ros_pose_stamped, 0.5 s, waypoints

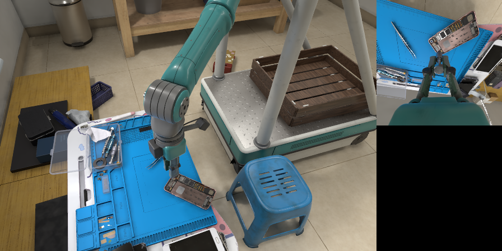R 777 504 92, 0 -1 -100, -27 96 -1, 14. Camera 859 896 673, -21 -66 -72, -95 30 1
pose: {position: {x: 0.7773, y: 0.5039, z: 0.0925}, orientation: {x: 0.137, y: -0.991, z: 0.003, w: 0.001}}
gripper: {position: 0.0141}

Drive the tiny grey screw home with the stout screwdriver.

pose: {position: {x: 0.7768, y: 0.5066, z: 0.0849}, orientation: {x: 0.140, y: -0.990, z: 0.002, w: -0.001}}
gripper: {position: 0.0051}
